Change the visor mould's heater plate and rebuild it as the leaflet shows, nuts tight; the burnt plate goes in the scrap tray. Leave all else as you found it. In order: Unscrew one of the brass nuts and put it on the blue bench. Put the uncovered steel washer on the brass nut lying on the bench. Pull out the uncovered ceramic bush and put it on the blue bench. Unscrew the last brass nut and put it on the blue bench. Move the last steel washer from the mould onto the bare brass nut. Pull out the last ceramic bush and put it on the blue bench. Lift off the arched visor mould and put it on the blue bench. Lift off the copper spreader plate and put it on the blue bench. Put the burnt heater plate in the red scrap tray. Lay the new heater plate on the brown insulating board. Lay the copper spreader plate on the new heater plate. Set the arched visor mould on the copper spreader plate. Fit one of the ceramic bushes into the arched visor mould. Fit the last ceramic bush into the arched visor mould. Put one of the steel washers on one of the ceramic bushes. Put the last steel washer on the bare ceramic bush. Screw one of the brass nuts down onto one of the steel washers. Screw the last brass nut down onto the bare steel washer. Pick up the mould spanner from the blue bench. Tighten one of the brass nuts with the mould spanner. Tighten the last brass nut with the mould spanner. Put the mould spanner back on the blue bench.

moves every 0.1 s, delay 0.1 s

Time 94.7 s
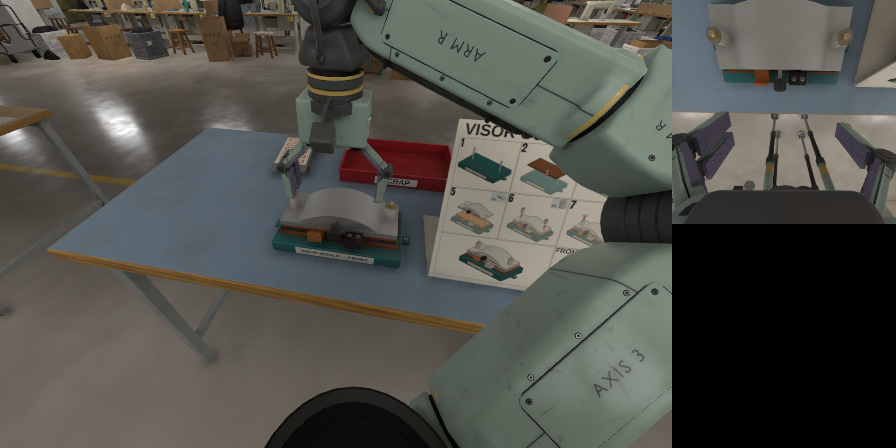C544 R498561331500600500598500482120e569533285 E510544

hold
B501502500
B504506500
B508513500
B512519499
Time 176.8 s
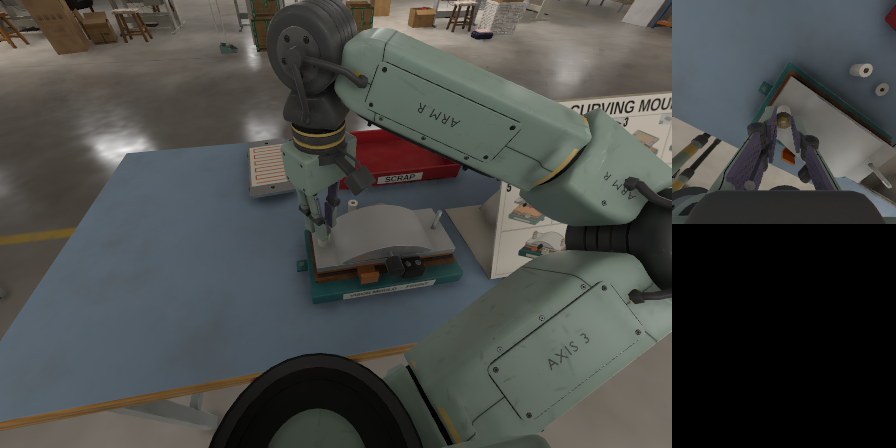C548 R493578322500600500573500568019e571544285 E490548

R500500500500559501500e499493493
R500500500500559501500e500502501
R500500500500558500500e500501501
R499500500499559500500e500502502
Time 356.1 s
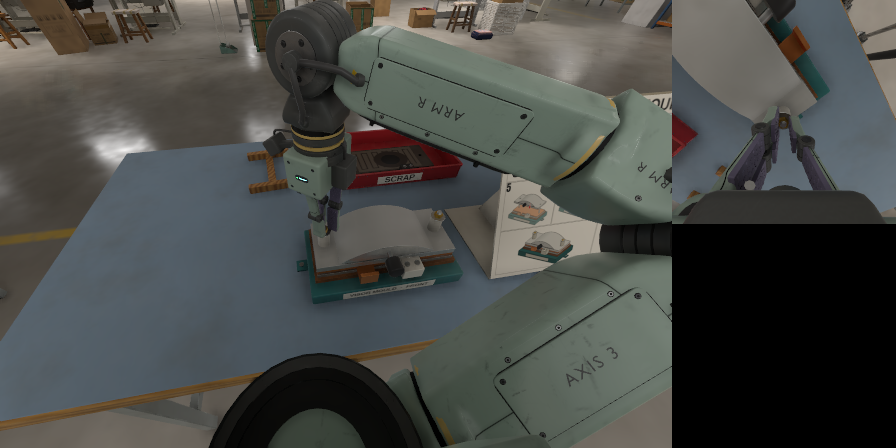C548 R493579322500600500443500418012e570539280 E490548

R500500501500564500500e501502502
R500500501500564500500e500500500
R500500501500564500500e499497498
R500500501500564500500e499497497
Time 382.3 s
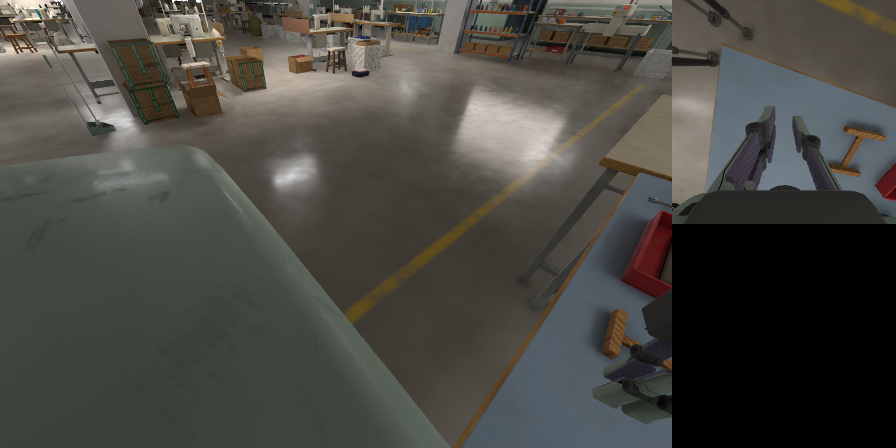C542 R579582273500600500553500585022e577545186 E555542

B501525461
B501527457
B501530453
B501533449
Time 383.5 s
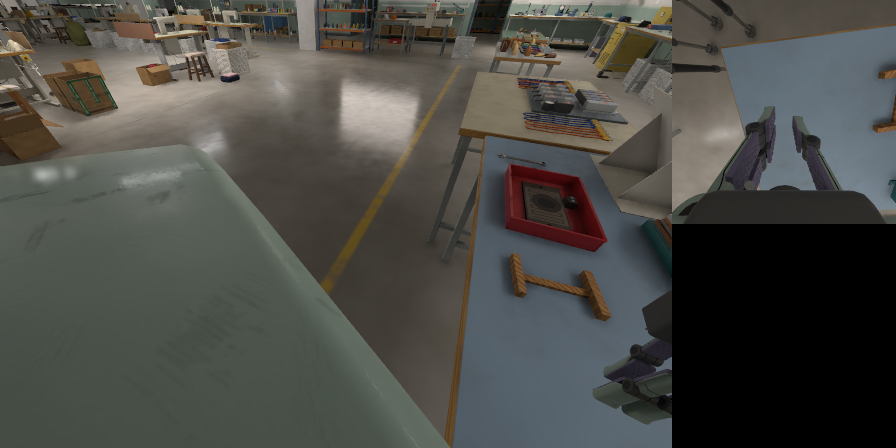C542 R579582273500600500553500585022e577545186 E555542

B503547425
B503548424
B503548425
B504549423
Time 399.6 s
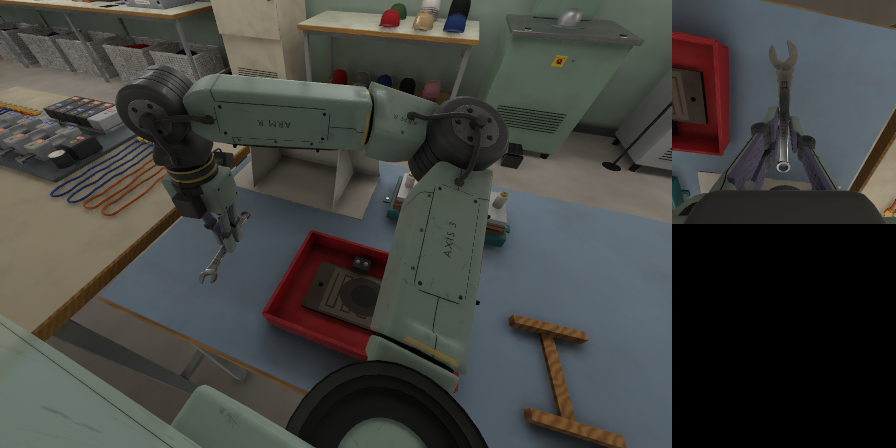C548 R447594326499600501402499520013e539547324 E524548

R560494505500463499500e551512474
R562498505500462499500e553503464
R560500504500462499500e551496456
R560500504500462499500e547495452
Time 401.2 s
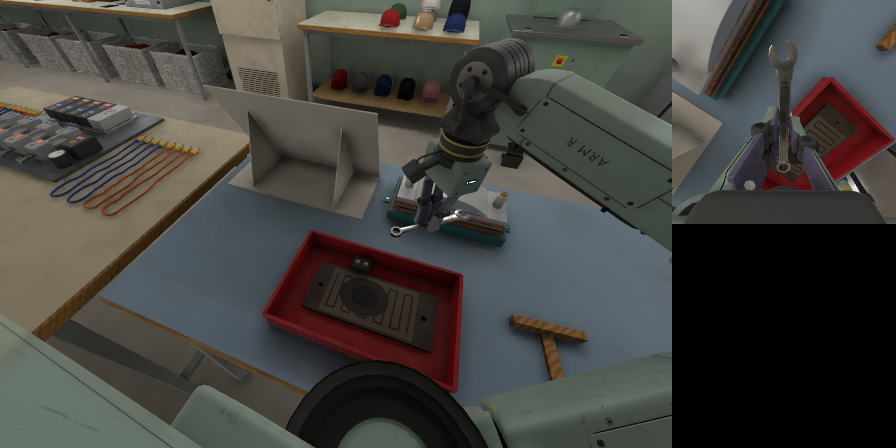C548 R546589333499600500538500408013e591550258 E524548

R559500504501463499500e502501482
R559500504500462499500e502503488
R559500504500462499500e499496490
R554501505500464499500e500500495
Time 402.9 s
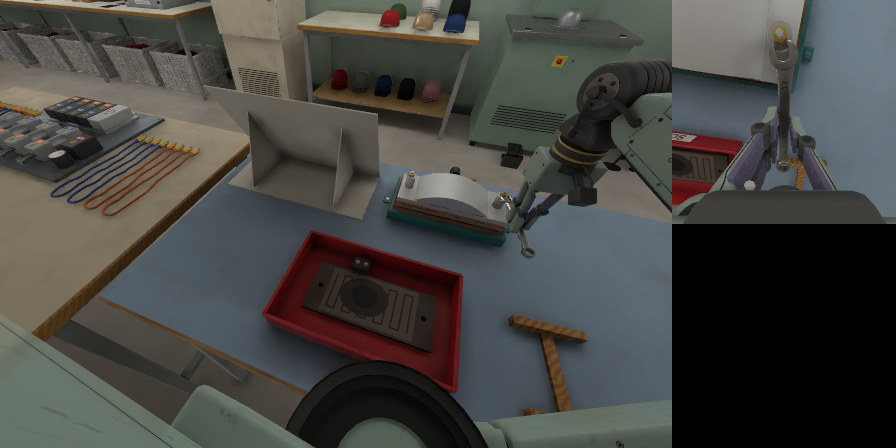C548 R591594338500600500598500481013e593555250 E524548

R499500509
R499500508
hold
R500500501
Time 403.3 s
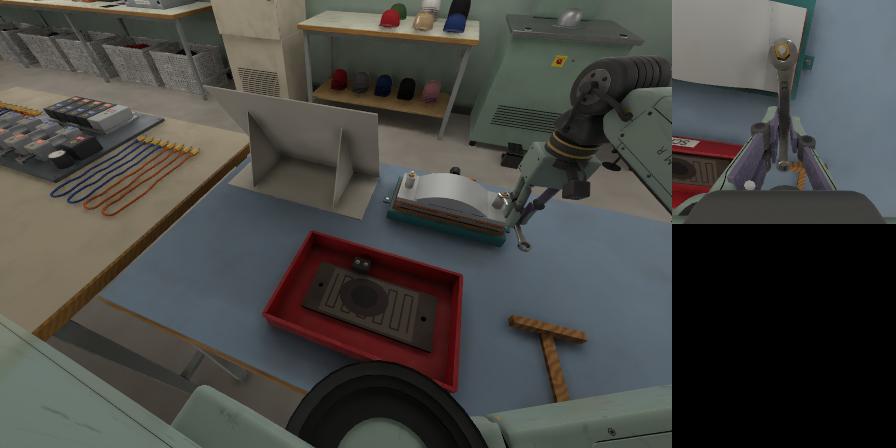C548 R591594341500600500598500480013e593555253 E524548

hold
hold
R495500502500507500500
R489500504500516500500
R482500507500526500500
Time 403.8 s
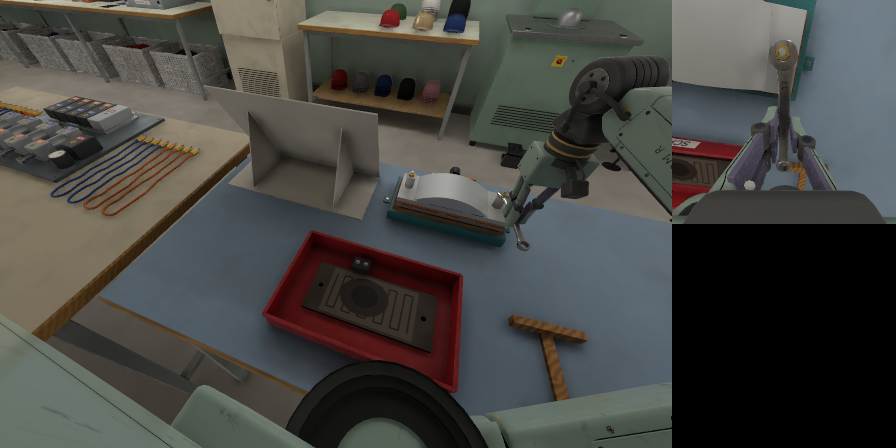C548 R590594342500600500597500478013e593555254 E524548

R479499511500533501500
R477499515501538501500
R479500518501538501500
R481500521501539501500
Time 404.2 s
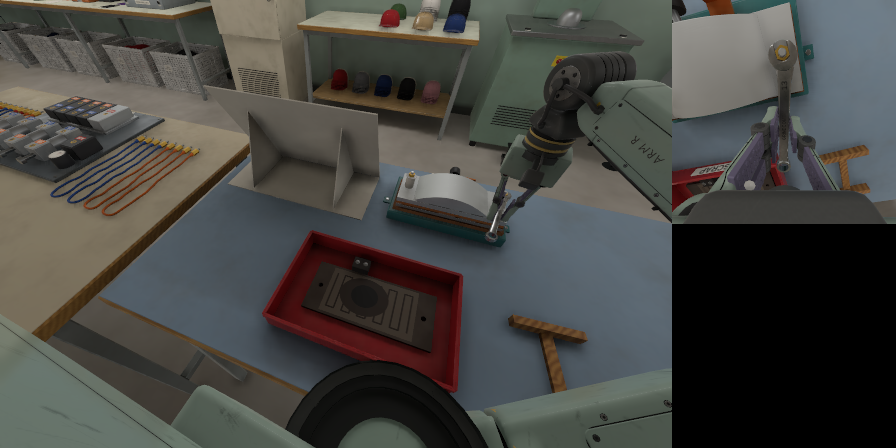C548 R583594345501600499580499440013e591551257 E524548

R484500523501539501500
R488500525501538500500
R490500526501539500500
R494500528502540500500e490489522
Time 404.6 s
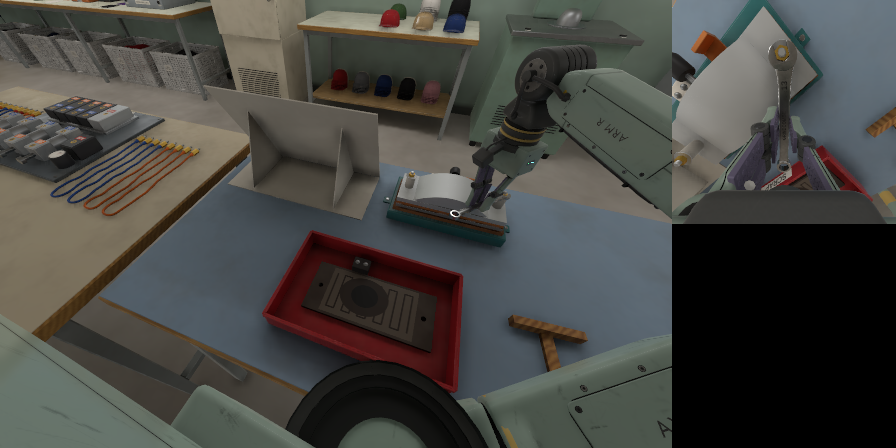C548 R576594353500600498538498408013e588547266 E524548

R498500529502539500500e489490521
R502500528502539500500
R505500529502540500500
R509500527501539499500
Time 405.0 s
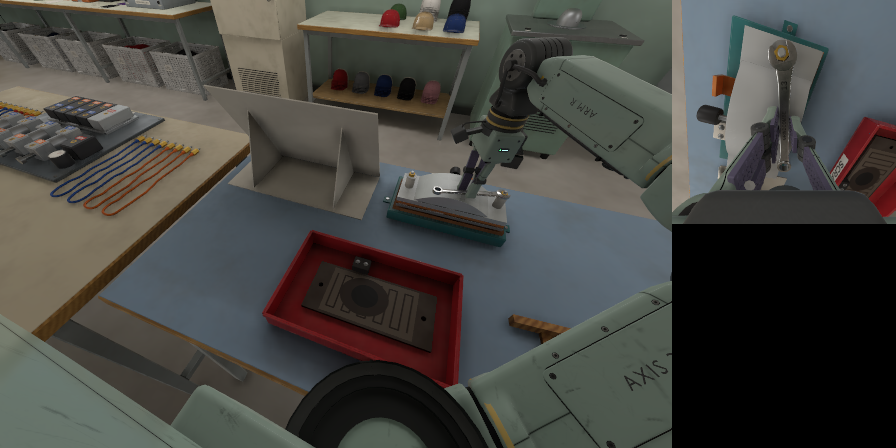C548 R575594364499600499485499401013e584543275 E524548

R512500525501539499500
R516500524501539499500
R519500522502540499500
R522500519502539499500
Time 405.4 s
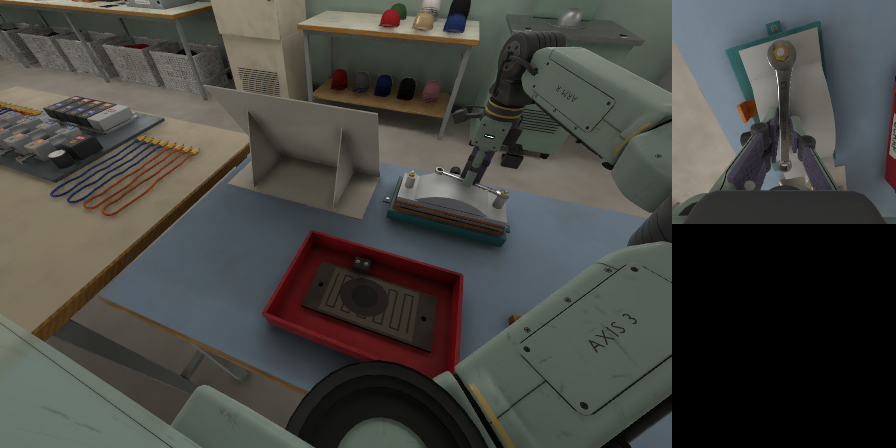C548 R579594374499600498437498423013e580542285 E524548

R523500516501539499500
R521500512501532498500
R518500508501525498500
R512500505501515498500
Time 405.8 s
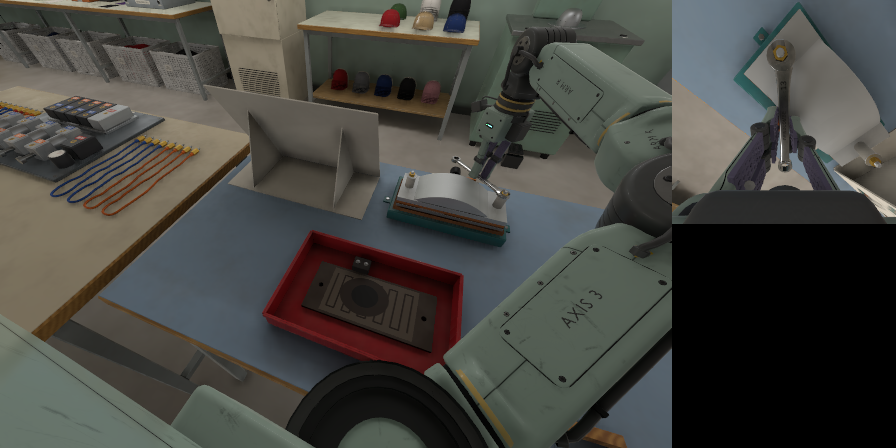C548 R586594379498600499408498461014e577543291 E524548

hold
hold
R505501502500504499500
R507501502500506499500
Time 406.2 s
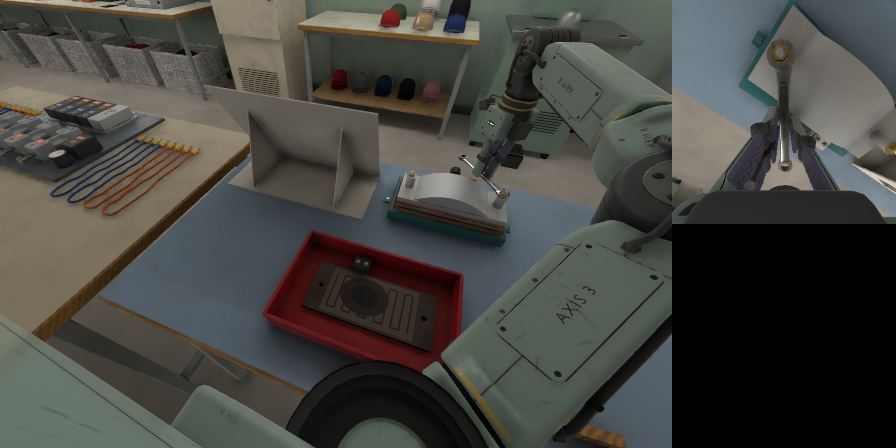C548 R588594381499600500404499472014e576544292 E524548

hold
hold
R501501500501495498500
R496501499501488498500
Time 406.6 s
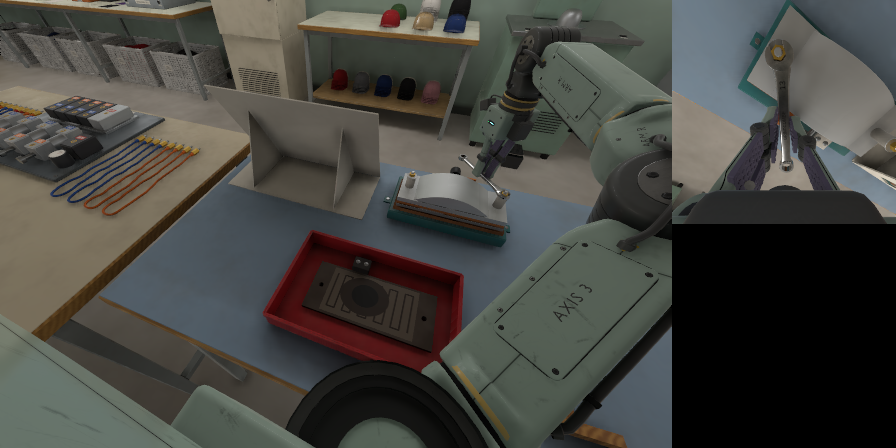C548 R588594381498600499403498474014e576544293 E524548

R493501501501489499500
R493500505
R493500508
R494500508
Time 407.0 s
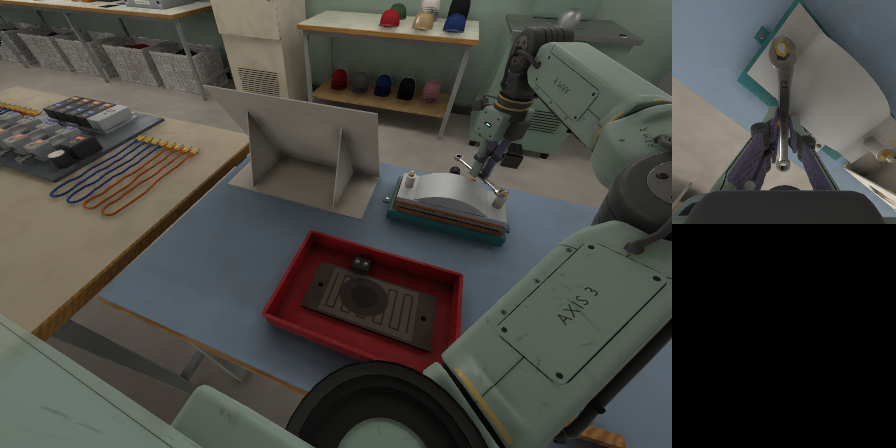C548 R586594381500600500407500463013e576543292 E524548

R494497508
R498495502
R499488500
R495484502
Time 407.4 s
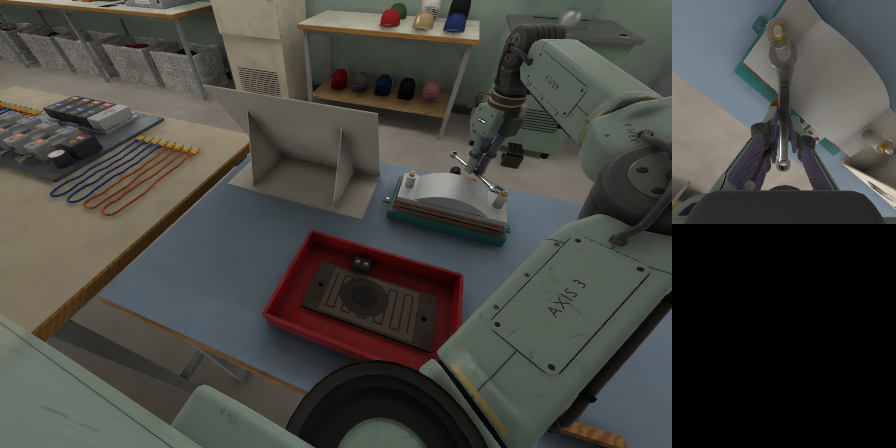C548 R584593383500600500407500463013e574543294 E524548

R480487508
R465494514
R451499519
R446500521500501500500
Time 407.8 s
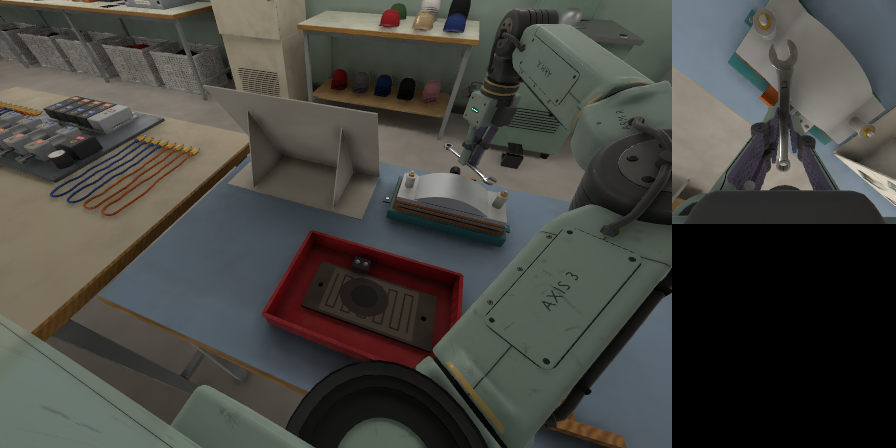C548 R577588386500600500407500463013e571541297 E524548

R441500523
R442500523
R444500522
R445500521500501500500
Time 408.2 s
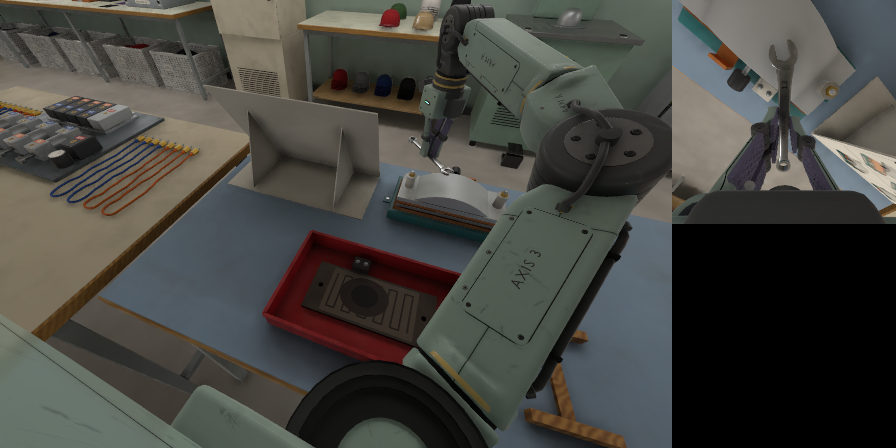C548 R554588395500600500407500464013e563541306 E524548

R458502516500501500500
R472505511
R487511505
R495515502
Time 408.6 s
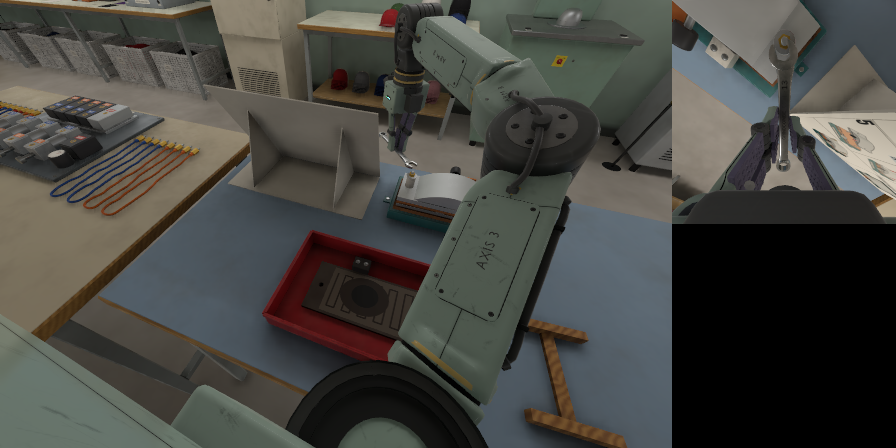C548 R536589402500600500407500465013e553542314 E524548

R500512500
hold
hold
hold
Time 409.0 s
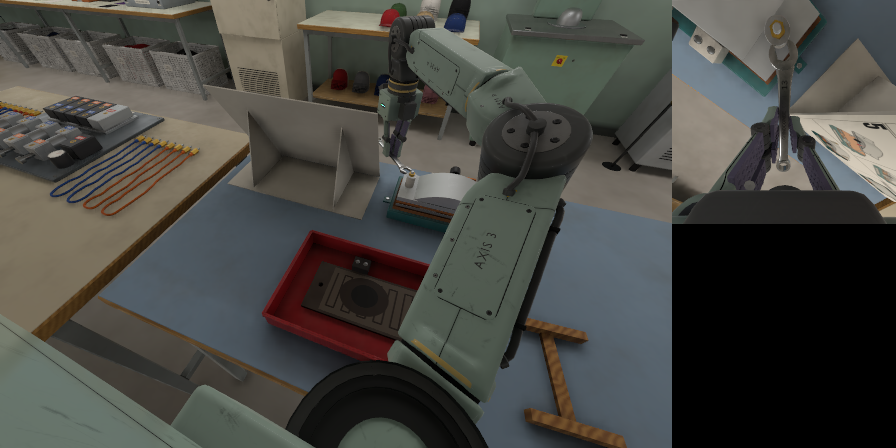C548 R535594402500600500406500465013e554544315 E524548

hold
R502499498e501495497
R504499496
R505499494
R505499493
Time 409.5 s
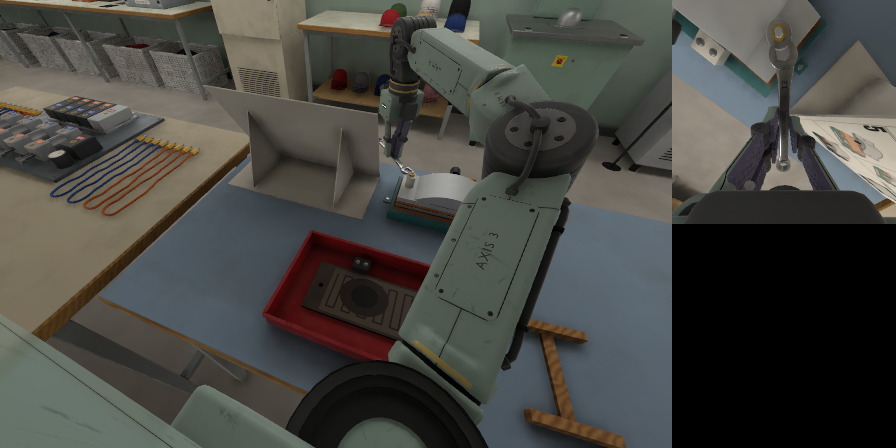C548 R536594402500600500407500464013e555543314 E524548

R506499492
R505499493
R503500496
hold
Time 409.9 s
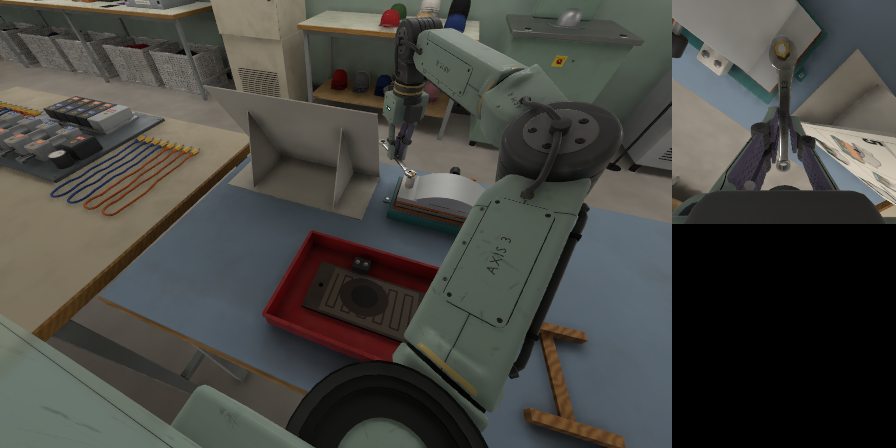C548 R538594399500600500406500465013e558542311 E524548

hold
R505500502500507500500
R511500503500515500500
R518500503500525500500
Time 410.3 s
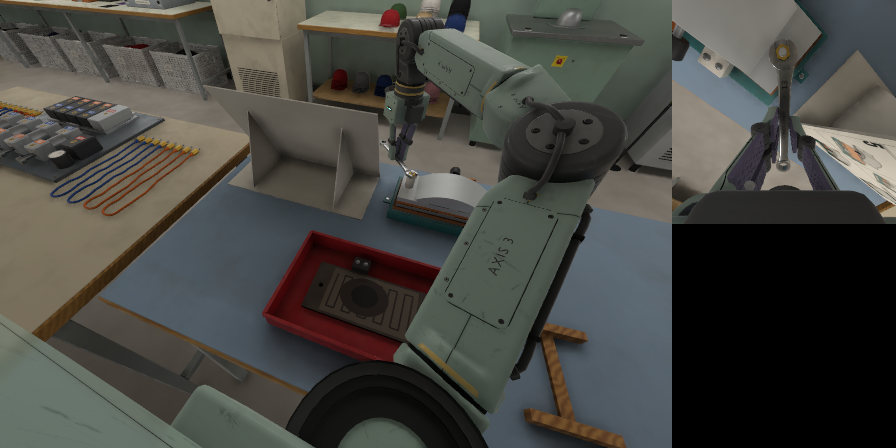C548 R539594399500600500405500468013e558542311 E524548

R523500503500532500500
R526500500500536500500e505503497
R526500497500537499500e509506496
R525501493499537499500e510503493
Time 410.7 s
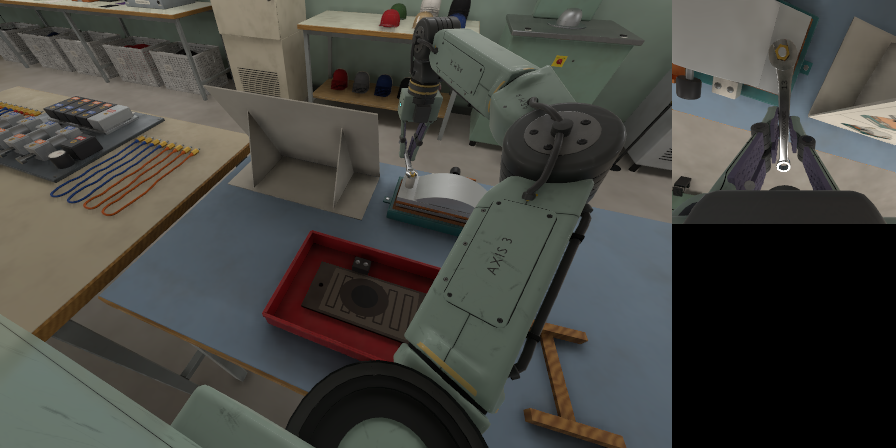C548 R547594400499600500400499509013e559542310 E524548

R524500490499536499500
R523500487500537500500
R521500484499536500500e515500485
R519500481499537499500e516500483
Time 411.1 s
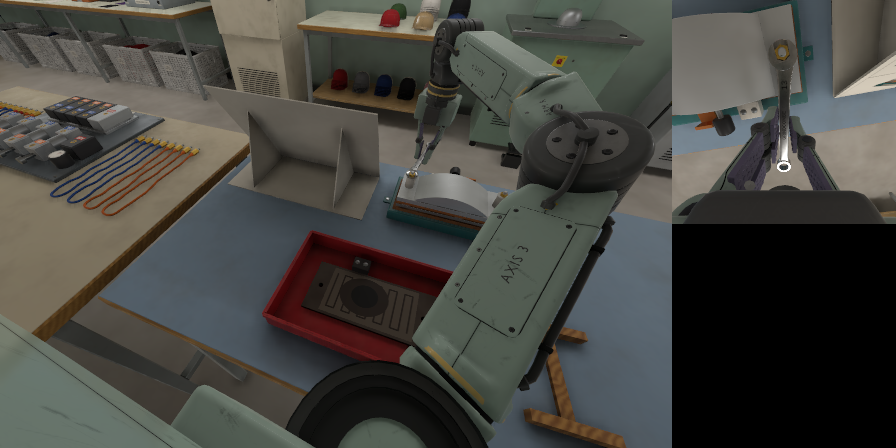C548 R555594397499600500414499552013e563542306 E524548

R516500479499537499500e517501482
R513500477499537499500e517499479
R510500476499537500500e518502479
R507500474498537501500e517502479
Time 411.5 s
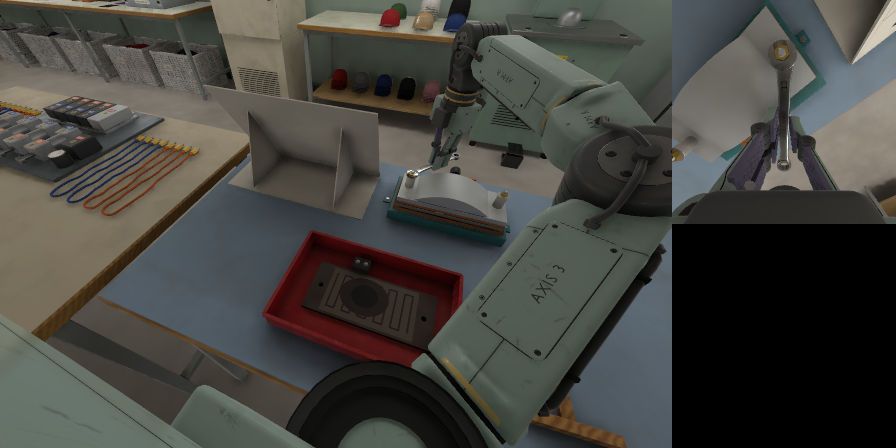C548 R563594389500600501457499590013e571542298 E524548

R504500473498538501500e515500477
R500500472498538501500e515502478
R497500473498537500500e512500478
R493500473498538501500e512502480
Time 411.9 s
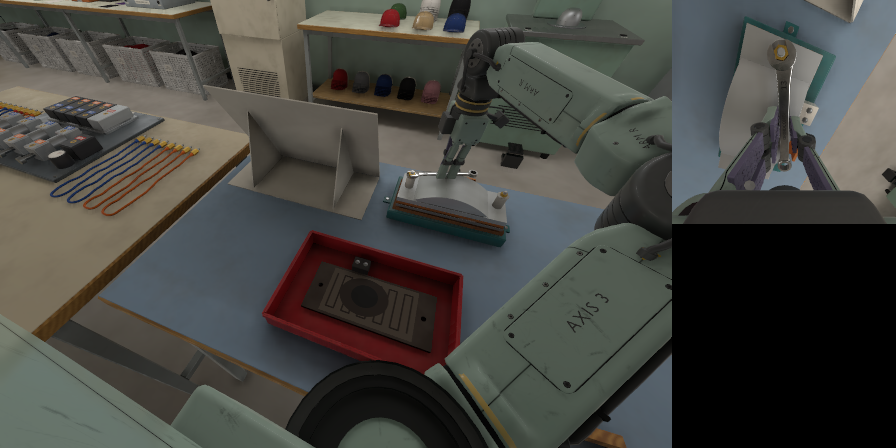C548 R566594379500600501508499600013e577543289 E524548

R489500473498539501500e510502481
R486499476499537501500e507497483
R483499478499537501500
R484500482499531502500
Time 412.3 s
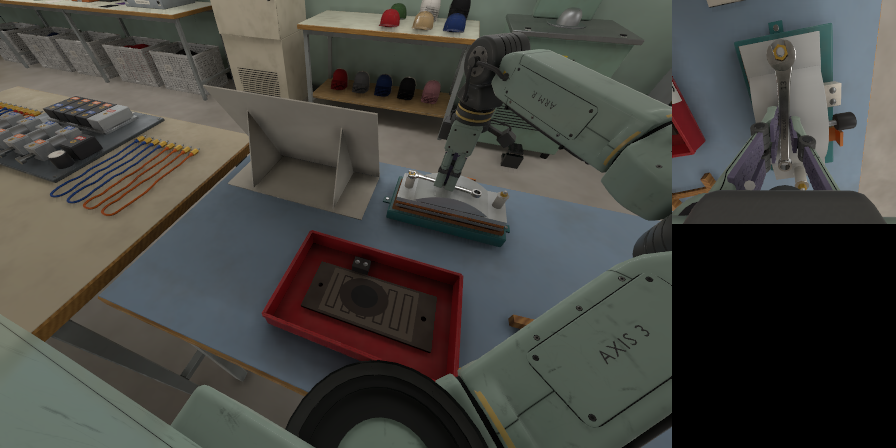C548 R563594369501600501556498583014e582543280 E524548

R486500488498522502500
R491499493498513502500
hold
hold
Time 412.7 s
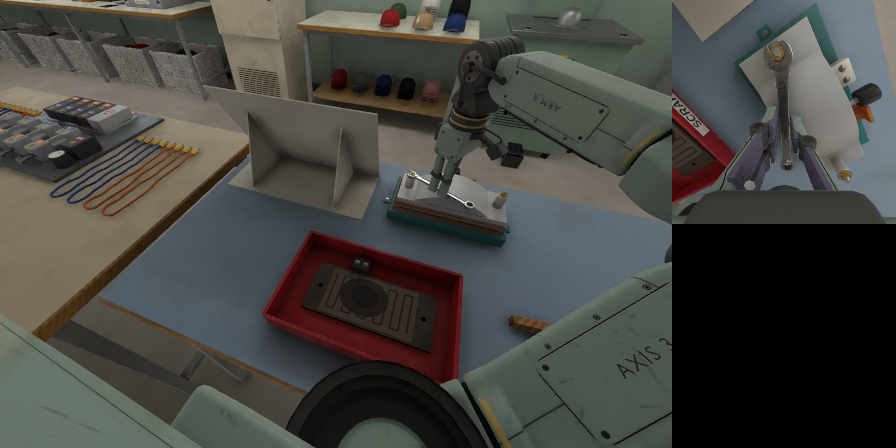C548 R559594365501600501579498562015e581539276 E524548

hold
R498499499498493501500
R502499502498486501500
R506499501499489501500
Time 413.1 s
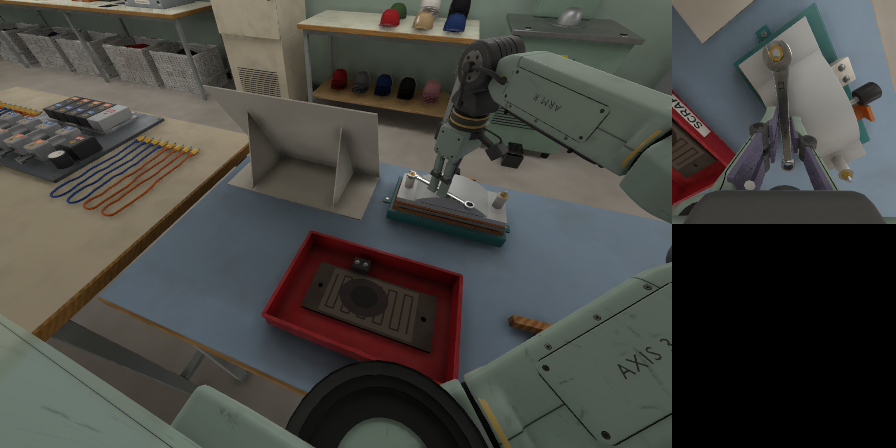C548 R559594365501600501579498561015e581539277 E524548

R508500498
R509500495
R508499495
R505497497
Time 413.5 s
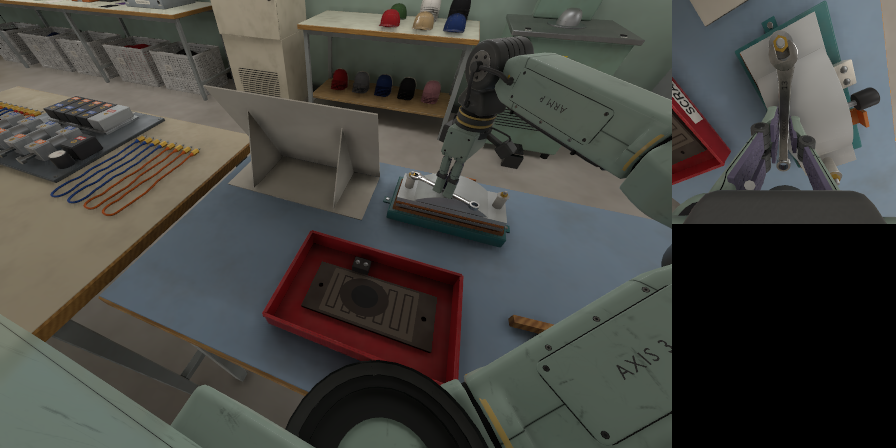C548 R562594364500600500571500570013e582541276 E524548

R502495499
R499486500
R496479499500498500500
R486482496500494500500
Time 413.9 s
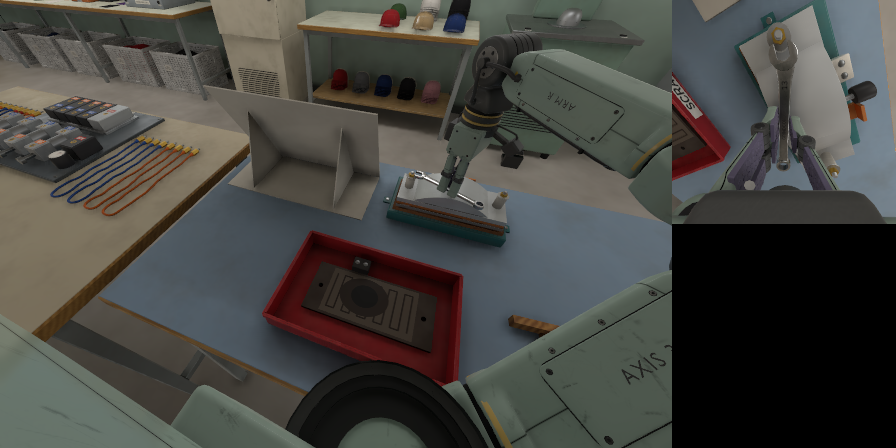C548 R563593364500600500571500570013e582540275 E524548

R474492492500488500500
R459498488500482500500e500502501
R449500485500478500500e504514507
R443500483500475500500e503515511
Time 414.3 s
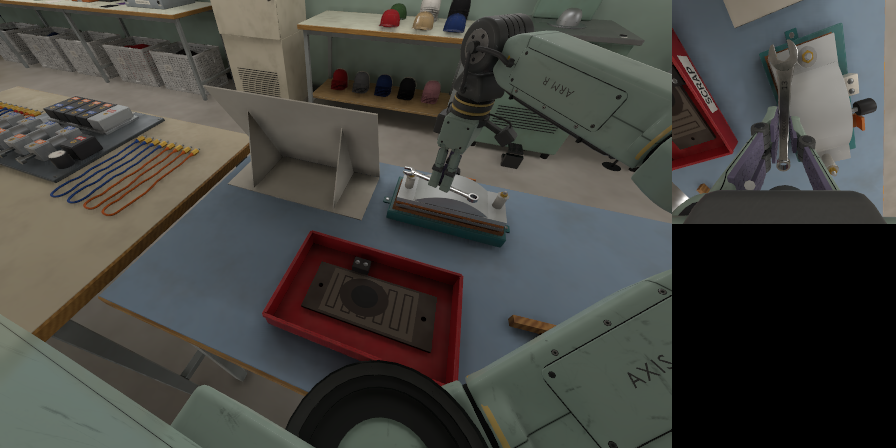C548 R554587361500600500560499580013e581538275 E524548

R442500483499474501500
R443500483499475501500
R443500483499475501500
R443500483500475500500
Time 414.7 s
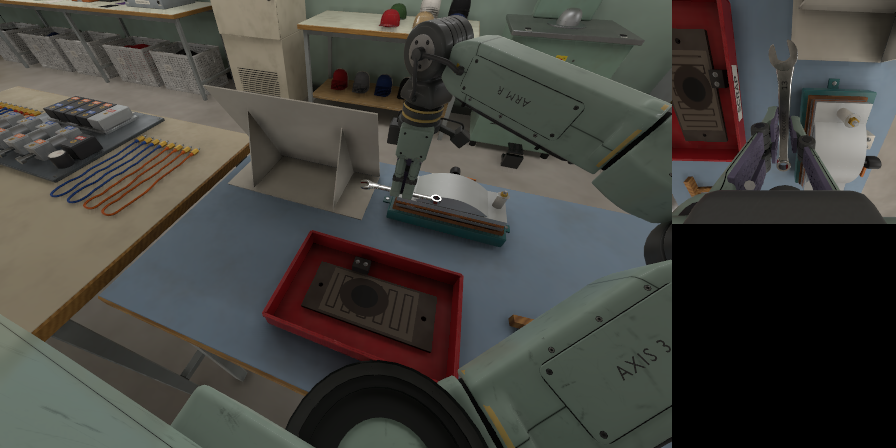C548 R531587354500600500528500596013e581541280 E524548

R444500483500476501500
R442500483500475501500e485501527
R443500483499475501500e482502531
R443500483499475500500e479500532
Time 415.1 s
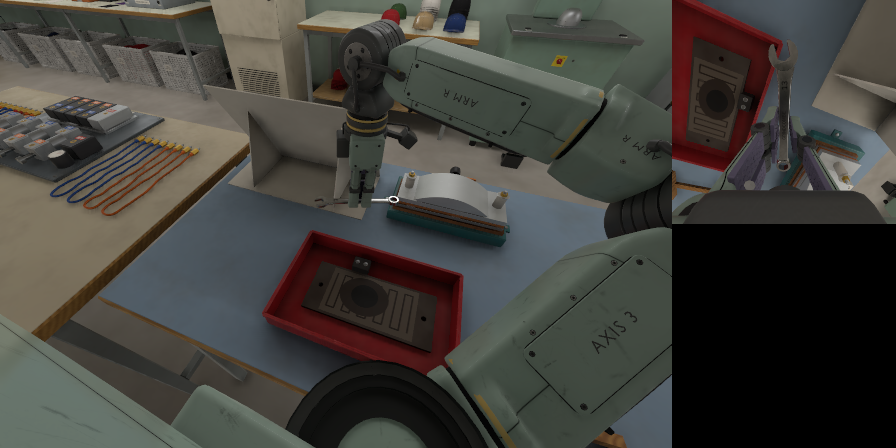C548 R507587347500600501493500600013e576540289 E524548

R444499484500475500500
R443499483500475501500
R442500483500475501500
R443500483500475501500e464502534
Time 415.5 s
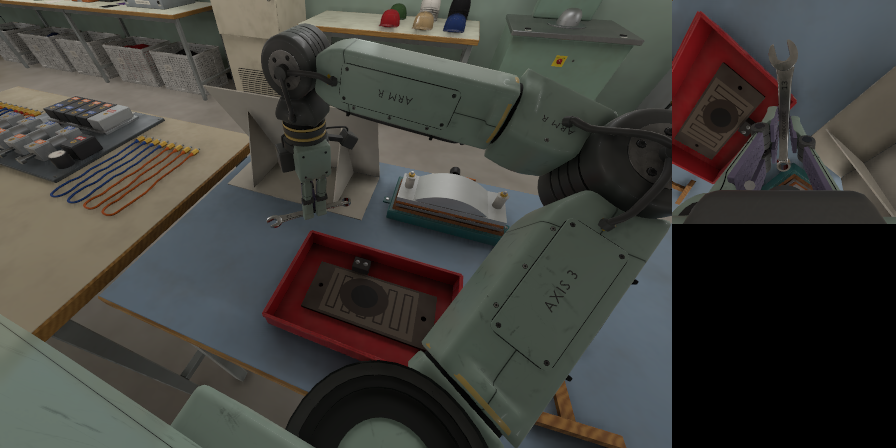C548 R484587340501600500459500591013e565539302 E524548

R444500484500475501500e460514540
R444500484500476501500e456516539
R443500484500476500500e451508533
R445500483500476500500
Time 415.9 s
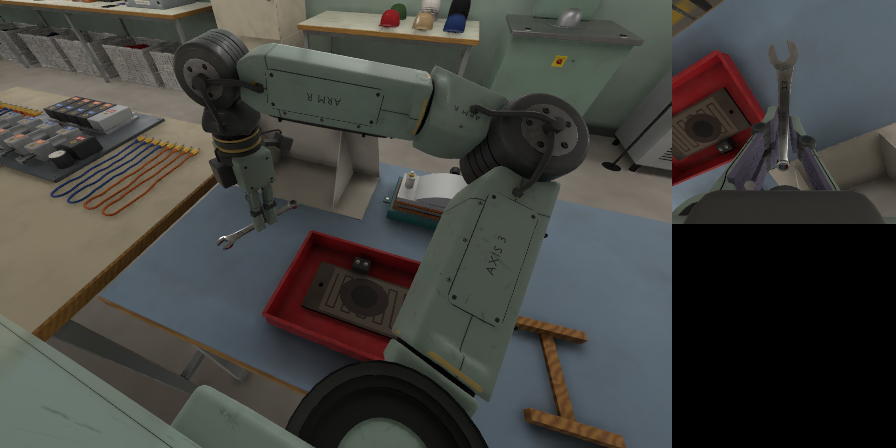C548 R463587334500600500432500574013e548542318 E524548

R447503484500477501500
R460514488500482501500
R473527493500488501500
R488543496500494501500
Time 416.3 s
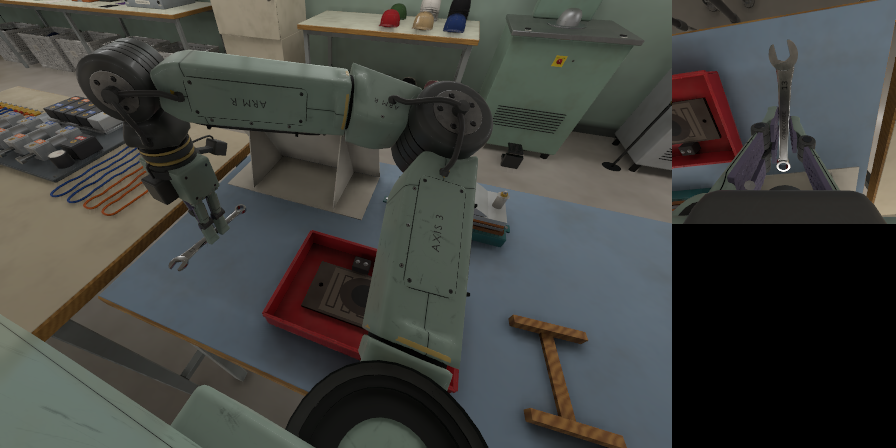C548 R440589327501600500411501546013e529543326 E524548

R497552499e501527510
R501555500
R500548500
R500534500
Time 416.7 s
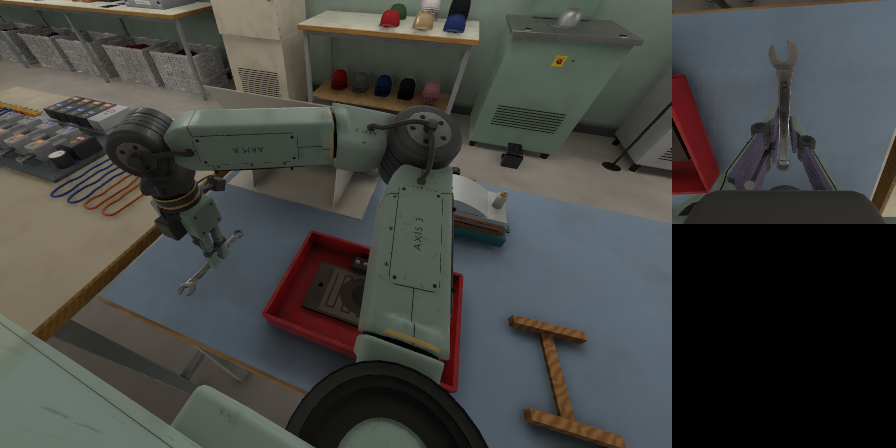C548 R437606326500600500409500541013e527552331 E524548

R500520500
R501509501
R501503500
hold
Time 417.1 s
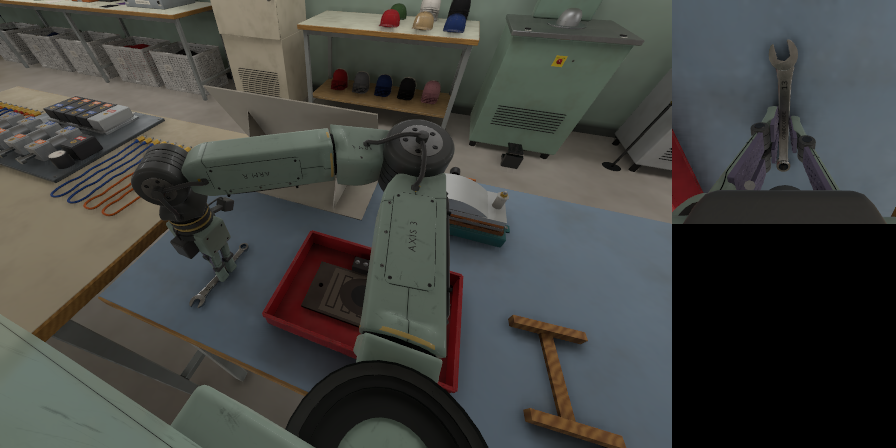C548 R436619326500600500409500541013e527556332 E524548

hold
R500500500499500500513
hold
hold
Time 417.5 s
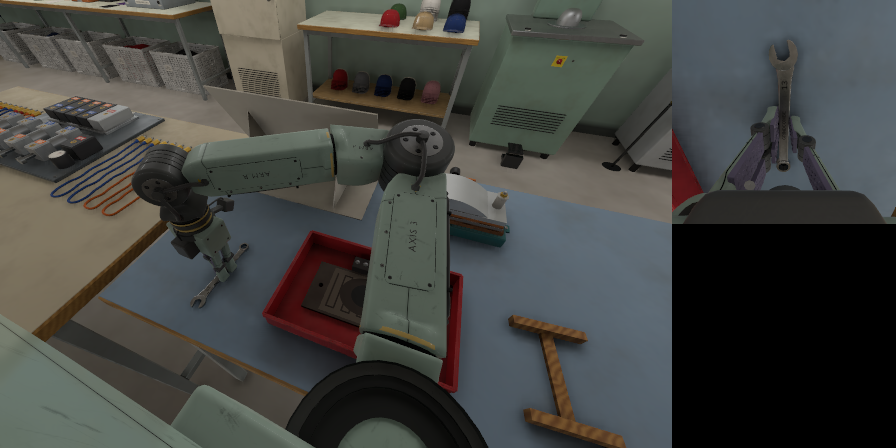C548 R437619326500600500409500541015e527556332 E524548

hold
hold
hold
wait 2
R500493500
